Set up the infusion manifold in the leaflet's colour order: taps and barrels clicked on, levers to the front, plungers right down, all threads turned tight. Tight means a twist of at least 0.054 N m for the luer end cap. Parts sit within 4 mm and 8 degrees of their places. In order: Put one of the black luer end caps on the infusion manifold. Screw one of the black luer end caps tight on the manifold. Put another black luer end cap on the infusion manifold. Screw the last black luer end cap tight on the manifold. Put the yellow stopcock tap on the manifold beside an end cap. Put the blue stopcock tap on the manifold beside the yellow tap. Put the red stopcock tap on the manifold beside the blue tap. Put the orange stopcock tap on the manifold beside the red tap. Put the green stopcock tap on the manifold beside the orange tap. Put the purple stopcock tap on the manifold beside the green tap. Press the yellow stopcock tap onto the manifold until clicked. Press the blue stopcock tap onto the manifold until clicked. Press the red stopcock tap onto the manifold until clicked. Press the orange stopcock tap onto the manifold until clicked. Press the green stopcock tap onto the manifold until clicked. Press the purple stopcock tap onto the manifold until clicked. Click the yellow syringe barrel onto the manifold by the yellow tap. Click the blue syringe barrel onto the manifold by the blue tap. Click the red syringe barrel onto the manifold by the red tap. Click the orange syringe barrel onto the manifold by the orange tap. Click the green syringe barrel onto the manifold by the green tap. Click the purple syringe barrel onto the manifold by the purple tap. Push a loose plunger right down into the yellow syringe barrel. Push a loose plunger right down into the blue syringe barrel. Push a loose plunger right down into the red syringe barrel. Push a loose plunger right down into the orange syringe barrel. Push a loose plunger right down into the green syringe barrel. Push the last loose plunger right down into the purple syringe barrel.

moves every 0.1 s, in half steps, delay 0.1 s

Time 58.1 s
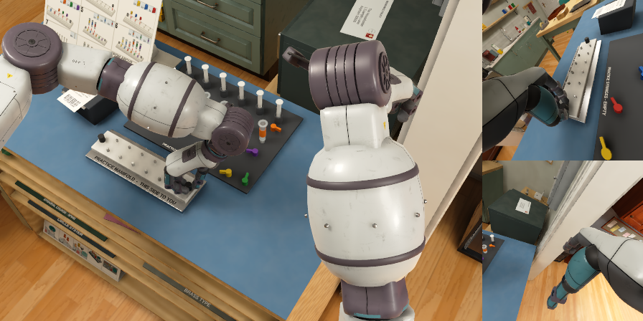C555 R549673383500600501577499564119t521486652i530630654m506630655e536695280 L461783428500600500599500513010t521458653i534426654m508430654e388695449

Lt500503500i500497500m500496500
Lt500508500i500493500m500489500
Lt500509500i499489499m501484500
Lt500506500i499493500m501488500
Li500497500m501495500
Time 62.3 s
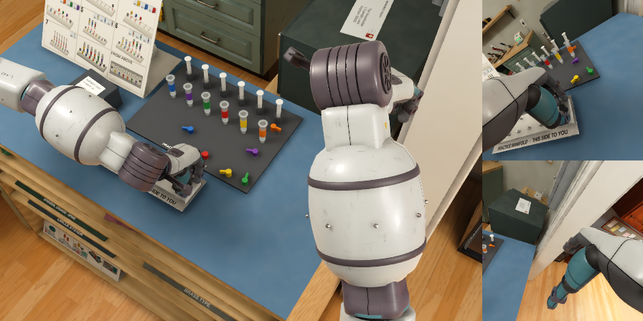C555 R549673383500600501577499564119t521486652i530630654m506630655e536695280 L461783428501600500462500408025t521465654i534419655m509420655e349708455

Lt500494500i500507500m500505500
Lt500494500i500506500m500505500
Lt500494500i500507500m500505500
Lt500500499i500507500m500505500
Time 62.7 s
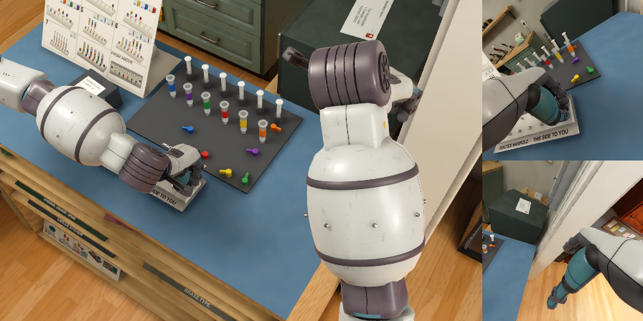C555 R549673383500600501577499564119t521486652i530630654m506630655e536695280 L461783428500600501461501408013t521459654i534426655m509426655e349708455

Li500507499m500501499
Lt501491497i499503498m500503498
Lt502483495i498504497m500505497
Lt502479494i498505497m500507497
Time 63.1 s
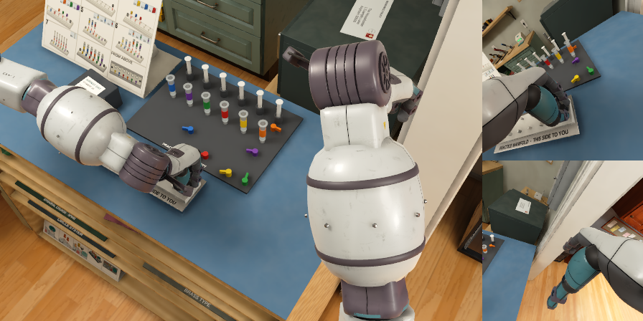C555 R549673383500600501577499564119t521486652i530630654m506630655e536695280 L461783428500600501461501408009t521459653i535431655m509429654e350708455

Lt502483496m500506498
Lt502483495i498508498m499507497
Lt502482494i498509497m499508496
Lt502480494i498510497m499509496
L501500502500514500500t502480493
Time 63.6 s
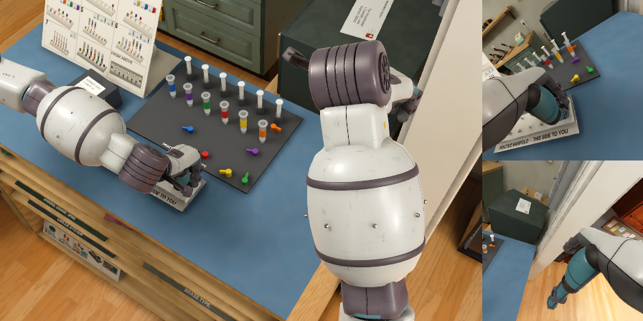C555 R549673383500600501577499564119t521486652i530630654m506630655e536695280 L461783427500600501461501408007t521456653i534430655m509429654e350708455

L501500502500536500500e460488500
L501500502500564500500
L499500503498590501500e408480494
L499500504497596499500
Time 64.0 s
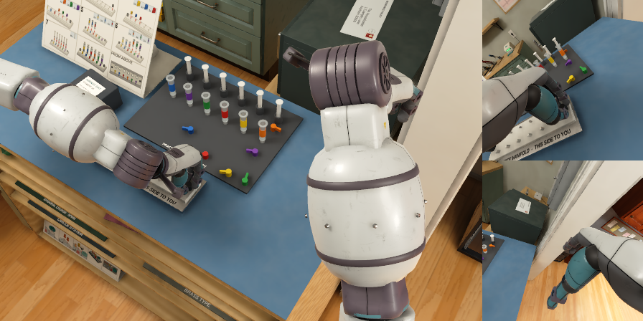C555 R549673383500600501577499564119t521486652i530630654m506630655e536695280 L461783427499600501441500419006t521456653i534431655m509429654e343706455

L499500504499590496500
L501500502499582496500e449482491
L501500502497574499500
L501500504497566499500e489470497
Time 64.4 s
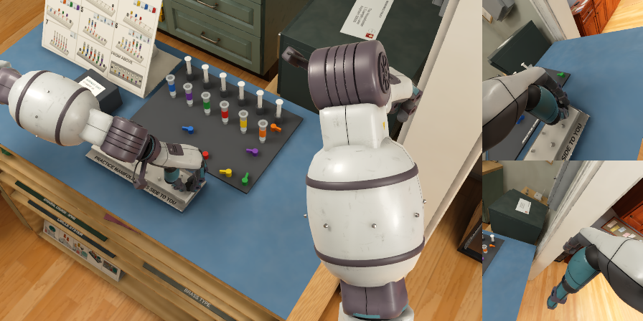C555 R549673383500600501577499564119t521486652i530630654m506630655e536695280 L460783428499600501405500469006t521456653i534431655m509429654e329703453

L501500504497562499500
L501500504499560498500
L503500503500560500500
L503500503500558500500
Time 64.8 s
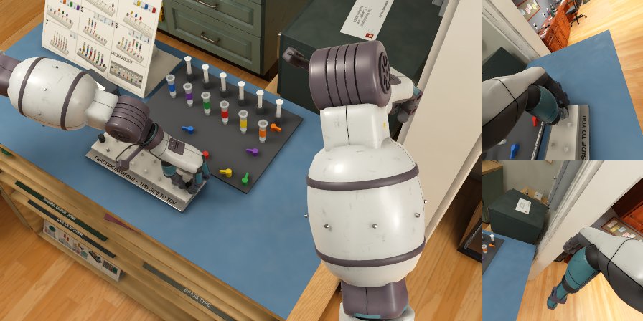C555 R549673383500600501577499564119t521486652i530630654m506630655e536695280 L460784428500600501401500513006t521456653i534431655m509429654e327699453

L503500503498560501500
L503500501498564501500e527540504
L503500501500572500500
L503500501500580500500
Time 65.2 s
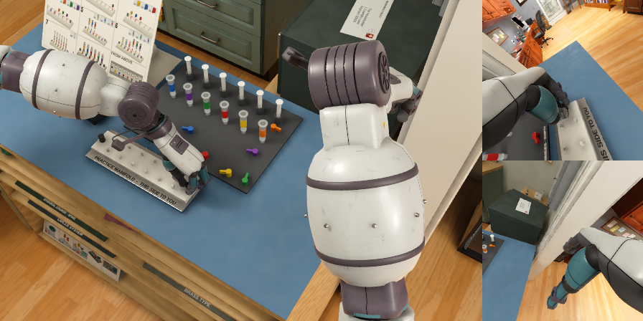C555 R549673383500600501577499564119t521486652i530630654m506630655e536695280 L460784428500600501415499552006t521456653i534430655m509429654e332702454

L504500501500592500500
L504500501498602501500e599516506
L504500501499608503500
L504500499501610502500e619504498
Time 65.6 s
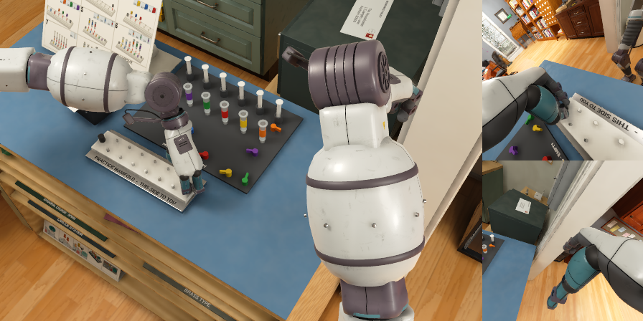C555 R549673383500600501577499564119t521486652i530630654m506630655e536695280 L460784428501600501460500592006t521456653i535430655m509429654e345708455

L504500499501612502500
L504500499501612502500e614486489
L503500497503610501500e607476487
L503500497503610501500
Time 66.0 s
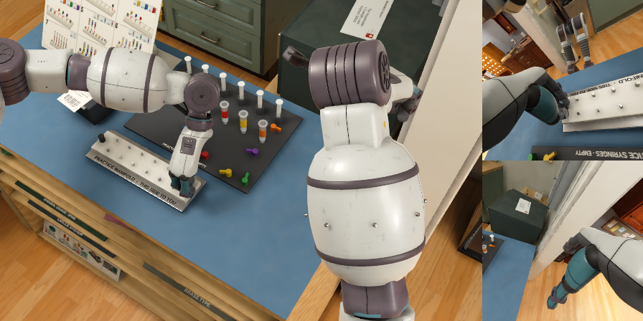C555 R549673383500600501577499564119t521486652i530630654m506630655e536695280 L461784428501600499535500594006t521456653i534430655m509429654e367709454

L501500497503610503500e581482483
L501500497503608503500e568464483
L501498497503592501500e556442484
L499498498503570501500e538442488
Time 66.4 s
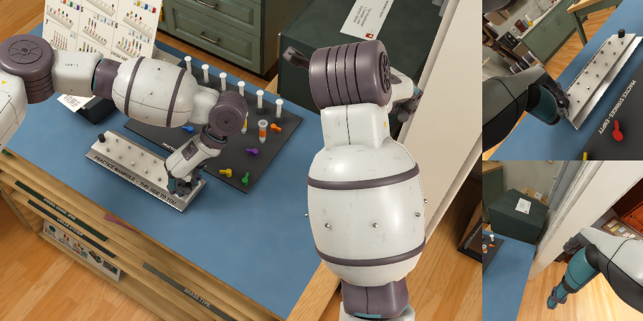C555 R549673383500600501577499564119t521486652i530630654m506630655e536695280 L461784428501600500590499544006t521456653i535430655m509429654e382704451

L499498498503540501500
hold
hold
hold
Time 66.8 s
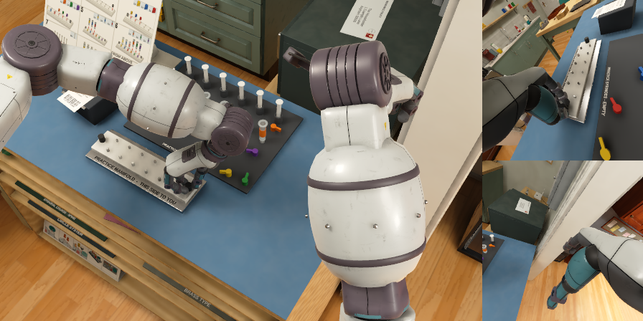C555 R549673383500600501577499564119t521486652i530630654m506630655e536695280 L461784428500600500599500513006t521456653i535430655m509429654e387696450

L500498500500500500500
Lt501489497i498505498m500505498
Lt500499500i500501500m500501500
Lt500501500i500499500m500499500
hold
Lt500500499i500499499m500499499
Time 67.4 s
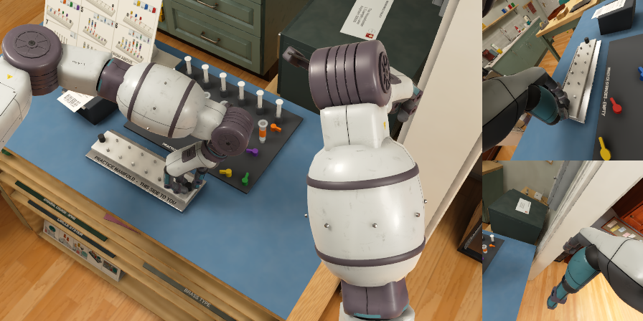C555 R549673383500600501577499564119t521486652i530630654m506630655e536695280 L461783428500600500599500513009t521458654i535429655m509428655e388696449

Lt500500499i500499500m500499500
Lt500504500i500495500m500495500
Lt500508500i500490500m500491500
Lt500510500i499488499m500488499
Lt500506500i499492500m500494500
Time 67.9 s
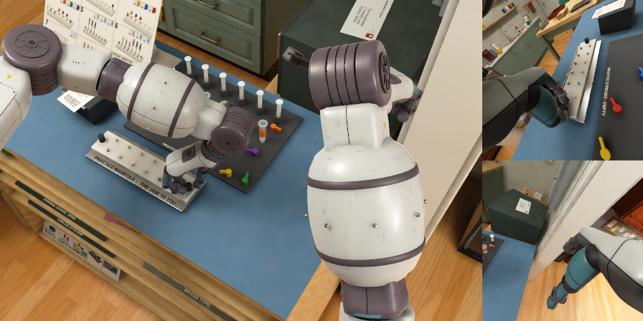C555 R549673383500600501577499564119t521486652i530630654m506630655e536695280 L461783428500600500599500513022t521463653i535422655m509421654e388696449

Li499497500
hold
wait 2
L500500500500492500500
L500500500500472500500
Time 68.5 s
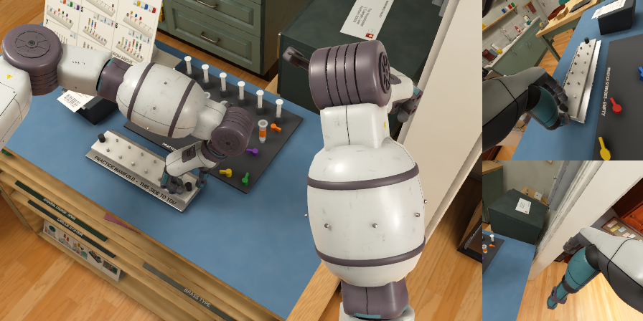C555 R549673383500600501577499564119t521486652i530630654m506630655e536695280 L461783428500600500599500513031t521468653i534417655m509417654e388696449

L498502501500448500500e481508506
L498502501500422500500
L499502503498406501500e450516514
L497502503497398499500
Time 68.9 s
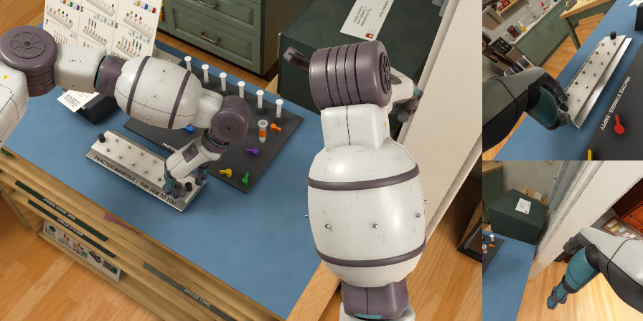C555 R549673383500600501577499564119t521486652i530630654m506630655e536695280 L461784428500600501585500552031t521468653i534417655m509417654e384698451

L499500503499398498500e424510518
L496500501497398499500
L498498501497398499500e408502515
L498498501497398499500
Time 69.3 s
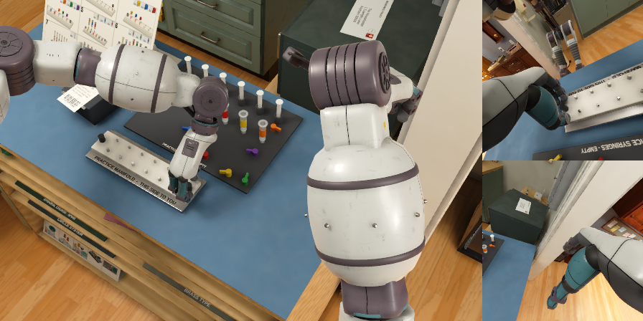C555 R549673383500600501577499564119t521486652i530630654m506630655e536695280 L461784428499600501531499595031t521468653i534417655m509417654e371701454

L498498501499398498500e391494507
L496502499499398496500
L498500501499400496500e397488499
L498500501499402496500
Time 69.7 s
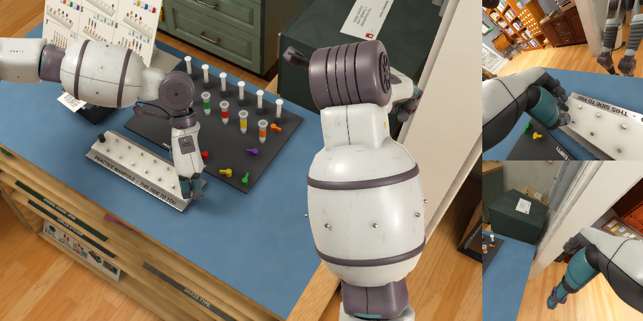C555 R549673383500600501577499564119t521486652i530630654m506630655e536695280 L461784428499600501461499592031t521468653i534417655m509417654e351700455

L498498501499410496500e416476493
L497498497499424496500
L499498496499436498500
L499500498501440497500
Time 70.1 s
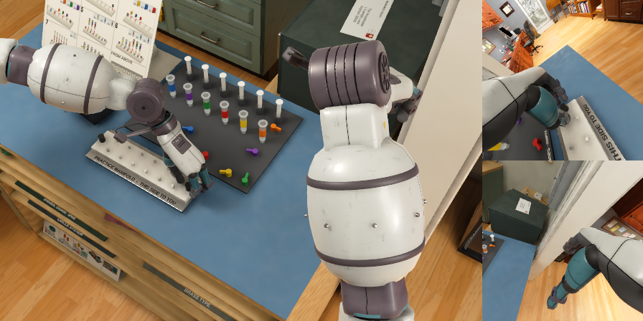C555 R549673383500600501577499564119t521486652i530630654m506630655e536695280 L461784428499600500417499555031t521467653i534417655m509417654e336696454

L500500500501444497500e477472495
L499500498501448497500t500499500i500501500m500501500
L499498498499464498500t500495500i500505500m500504500
Lt500494500i500505500m500505500
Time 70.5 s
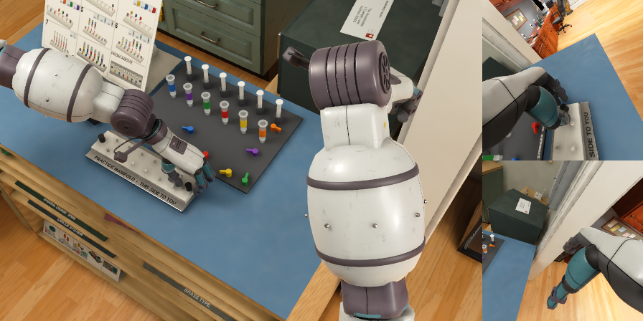C555 R549673383500600501577499564119t521486652i530630654m506630655e536695280 L461784428500600500402500520030t521467653i534417655m509417654e331691453

L500500500500496500500i500505500m500505500
Lt500496500i500506500m500505500
Lt500496500i500505500m500505500
Lt500496500i500506500m500505500
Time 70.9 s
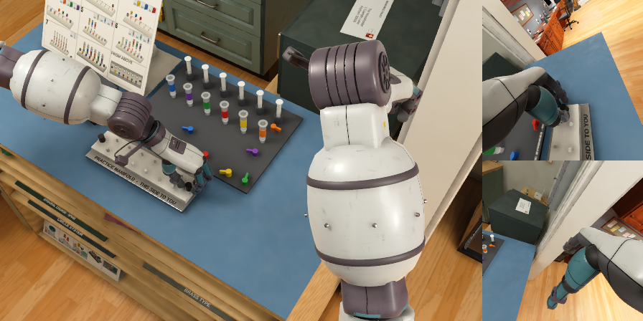C555 R549673383500600501577499564119t521486652i530630654m506630655e536695280 L461784428500600500401500516017t521461653i534424655m509423655e330691453

Lt500496500i500506500m500505500
Lt500501500i500506500m500505500
Li500501500m500505500
Lm500505500
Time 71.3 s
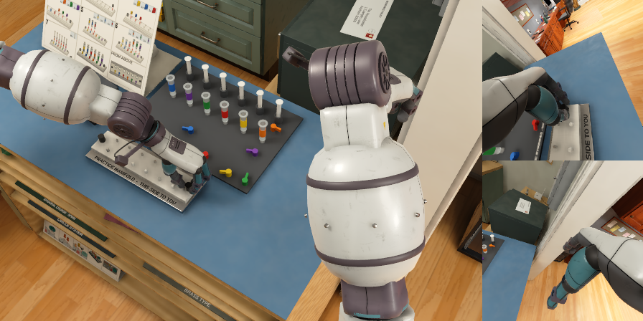C555 R549673383500600501577499564119t521486652i530630654m506630655e536695280 L461784428500600500401500516011t521460654i534429656m509429655e330691453

Lt501492498i499505498m500502498
Lt502485496i499508497m500503497
Lt502484496i498509497m500504497
hold
Lt501487496
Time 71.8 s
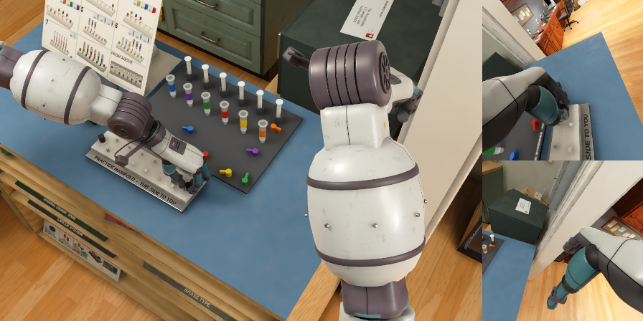C555 R549673383500600501577499564119t521486652i530630654m506630655e536695280 L461784428500600500401500516007t521458653i534430655m509431654e330691453

Li498509497
hold
L500500500
L500500500500514500500
L500500500500532500500
L500500500500548500500t502487496
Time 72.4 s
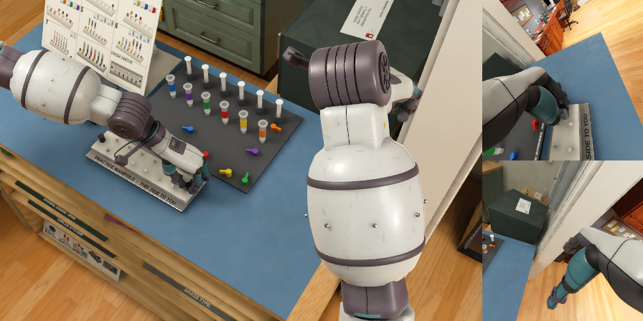C555 R549673383500600501577499564119t521486652i530630654m506630655e536695280 L461784428500600500402500519007t521458653i534430655m509431654e330691453

L501502502500556500500t502485496i498510497m499506498e512544505
L501500502500560500500t502483495i498511496m499507497e518560505
L501500502500570500500t502481494
L503502501500580500500
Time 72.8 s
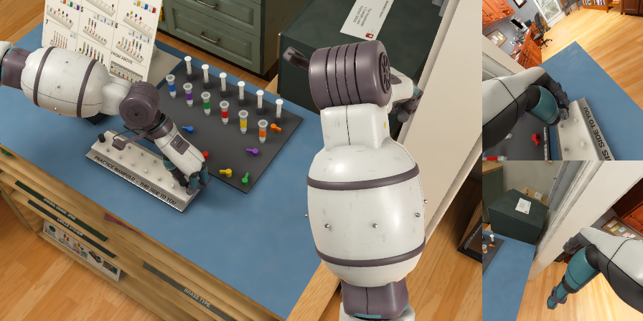C555 R549673383500600501577499564119t521486652i530630654m506630655e536695280 L461784428500600500415500553006t521457653i534430655m508431654e333698454

L503502501500588500500i497511496e576520507
L503500501501592502500
L502500499501594502500e597508503
L502500499501596502500
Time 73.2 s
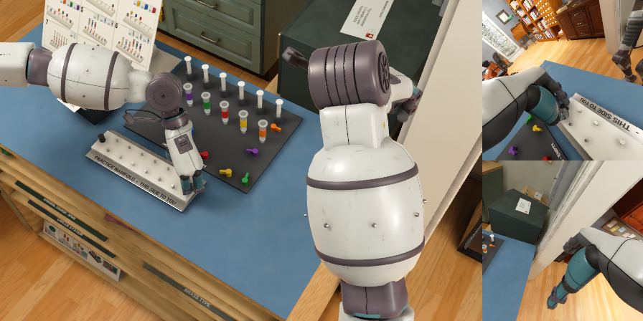C555 R549673383500600501577499564119t521486652i530630654m506630655e536695280 L461784428501600500459501591006t521457653i534430655m508432654e346704455

L502500499503596501500e603500494
L502500499503594503500
L502500499503582503500e585492490
L500500500503566503500e564486490
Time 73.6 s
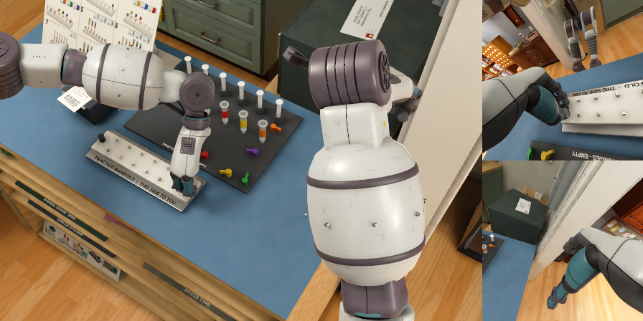C555 R549673383500600501577499564119t521486652i530630654m506630655e536695280 L461784428502600499524501597005t524457653i534429655m508434653e365705455

L500500500503542501500t495482494i497514495m501501499e544478492
L498500501503520501500
L498500501
Lt492484494
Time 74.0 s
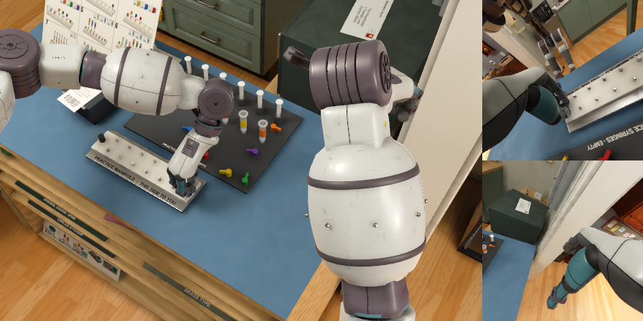C555 R549673383500600501577499564119t521486652i530630654m506630655e536695280 L461784428501600499553501585004t527456653i534428656m508435652e374702453

hold
Lt494489496i498510496
Lt498497499i499503499
Lt500501500i500499500m500499500
hold
Li500499500m500498500
Lt499500500m500497500
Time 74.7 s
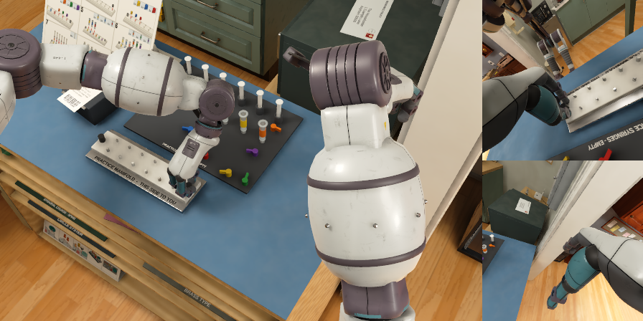C555 R549673383500600501577499564119t521486652i530630654m506630655e536695280 L462784428500600499554501584007t527458653i535426656m508435652e374702453

Lt500503500i499497500m500495501
Lt497507500i499492499m500487502
Lt495512500i499490499m501482502
L499500503t495508500i500494499m501483501
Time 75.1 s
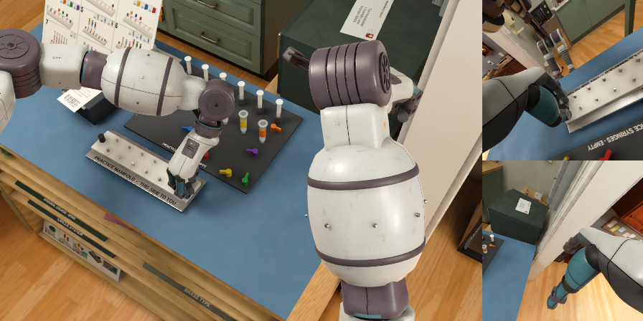C555 R549673383500600501577499564119t521486652i530630654m506630655e536695280 L461784428500600499554500584018t526462653i534421655m508427653e374702453

Lt497503500m501493501
Lt498498500i500501500m500500501
Lm500503500
hold
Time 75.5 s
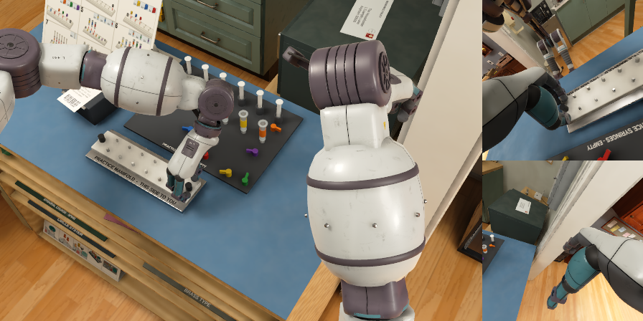C555 R549673383500600501577499564119t521486652i530630654m506630655e536695280 L461784428500600500554500584030t522467653i534417655m509416655e374702453

L500498500
L500488500
L503474501
L511460507500494500500
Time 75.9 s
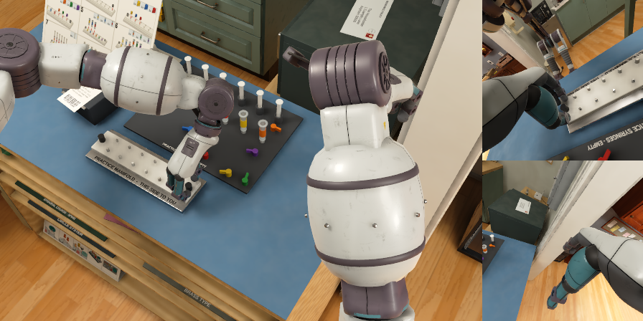C555 R549673383500600501577499564119t521486652i530630654m506630655e536695280 L461782428500600500554500584028t521466653i534418655m509418654e374702453

L521456512500486500500
L536464522500474500500e512484498
L547478529500466500500e518490496
L555490535500462500500e522498495
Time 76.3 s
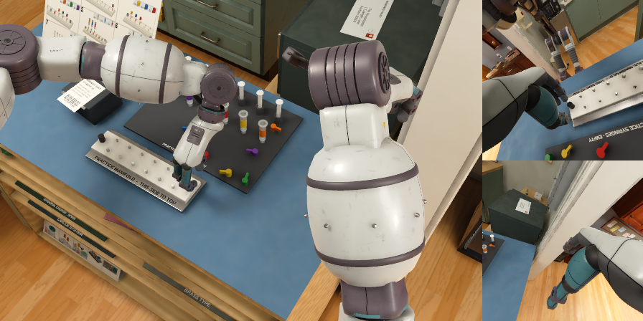C555 R549673383500600501577499564119t521486652i530630654m506630655e536695280 L466775431500600500542500591028t521466653i534418655m509418654e375699453

L558496536500462500500e523502495
L557504534500462500500e525508494
L555508535502462499500e523512495
L553512534501464497500e519510494
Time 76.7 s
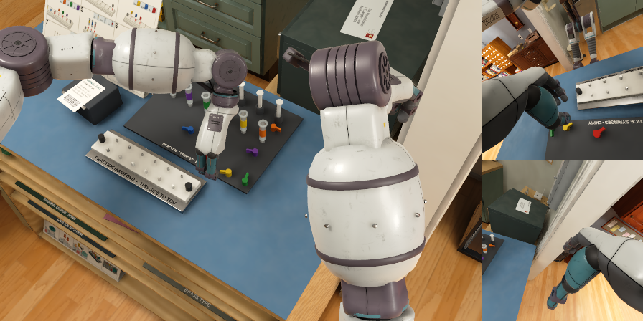C555 R549673383500600501577499564119t521486652i530630654m506630655e536695280 L478774439499600500517500599028t521466653i534418655m509418654e380699452

L545522528501468497500e515512495
L532526521501476497500
L519528513502486499500
L510522505
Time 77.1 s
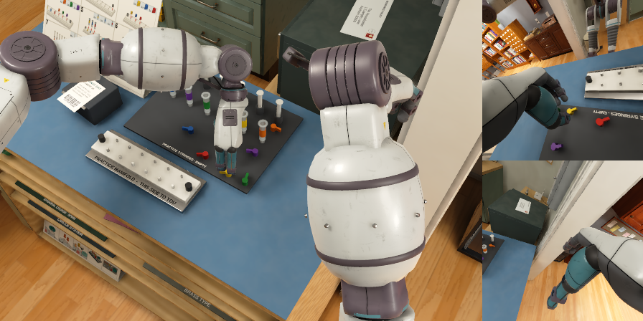C555 R549673383500600501577499564119t521486652i530630654m506630655e536695280 L486778444500600500497500600028t521466653i534418655m509418654e384702451

L503518501499498498500
L499512498
L498508501
L500502500
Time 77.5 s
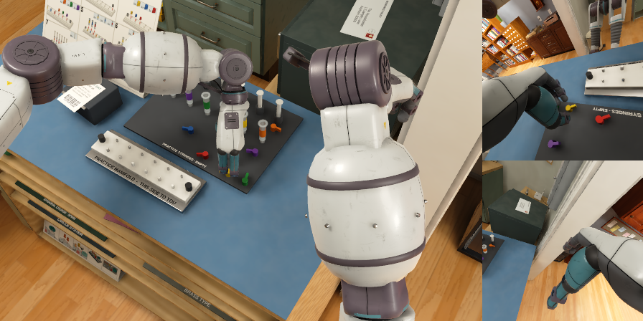C555 R549673383500600501577499564119t521486652i530630654m506630655e536695280 L487781444500600500495500600028t521466653i534418655m509418654e385704450

hold
hold
hold
L499506496
L498514492
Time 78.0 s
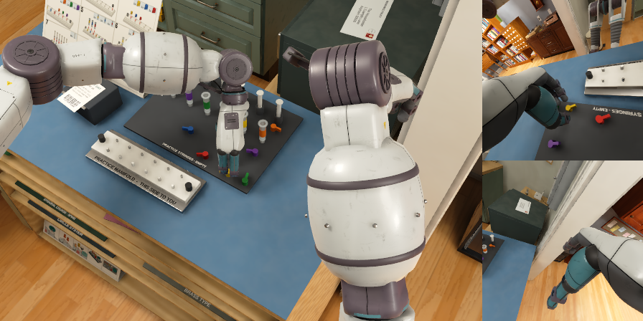C555 R549673383500600501577499564119t521486652i530630654m506630655e536695280 L487782444500600500495500600028t521466653i534418655m509418654e385704450

L497526490
L498532492502502499500e502508499
L496532495e502506499
L499522498
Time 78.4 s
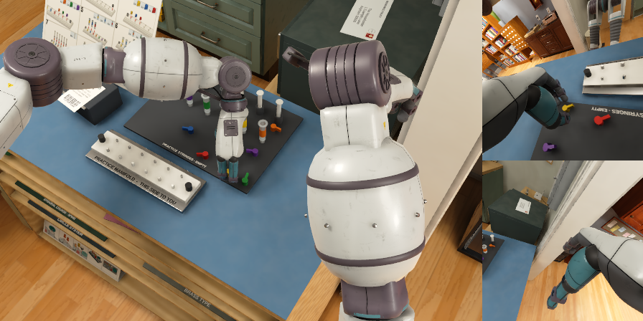C555 R549673383500600501577499564119t521486652i530630654m506630655e536695280 L486787443500600501496499600028t521466653i534418655m509418654e384706450

L500512500
L500504500
hold
Lt500497500i500504500m500503500
Lt500495500i500506500m500504500
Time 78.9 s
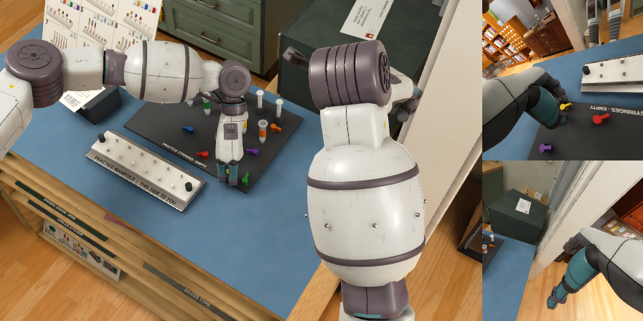C555 R549673383500600501577499564119t521486652i530630654m506630655e536695280 L486789442501600501496499600028t521466653i534418655m509418654e385707450

Lt500495500i500506500m500504500
Lt500495500i500506500m500505500
Lt500495500i500506500m500505500
Lt500495500i500506500m500505500
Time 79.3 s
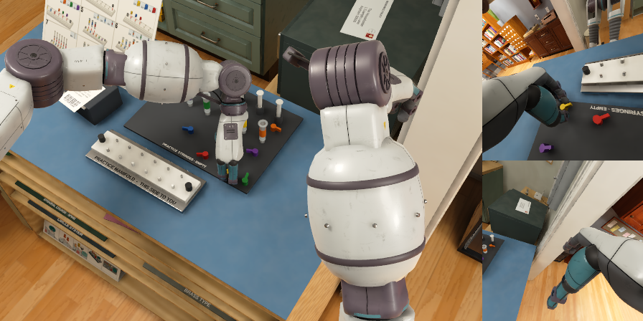C555 R549673383500600501577499564119t521486652i530630654m506630655e536695280 L486789442501600501496499600016t522460653i534425655m509423654e385707450

Lt500495500i500506500m500505500
Lt500495500i500507500m500505500
Lt500500499i500501499m500505500
Lt500496498i499503498m500501499
